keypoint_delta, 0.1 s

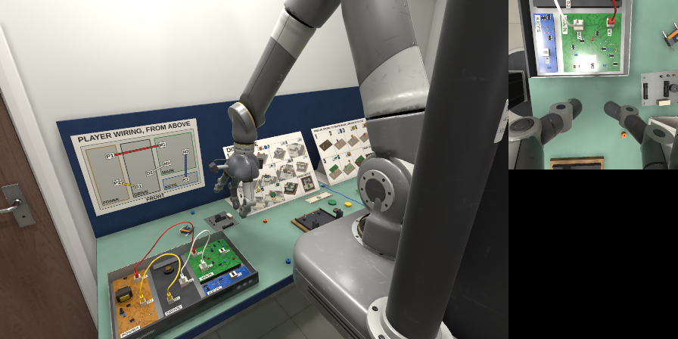R -65 391 678, -14 99 -4, -46 -3 89, 29, tips 0 -27 176, 30 122 159, 0 25 178, -30 125 157. Base. Camera 1380, -2 37 93, 100 5 0

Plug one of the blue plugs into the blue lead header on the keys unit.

R501500499497499505501499497t500501500i500504496m500500500r500500500 B452500500
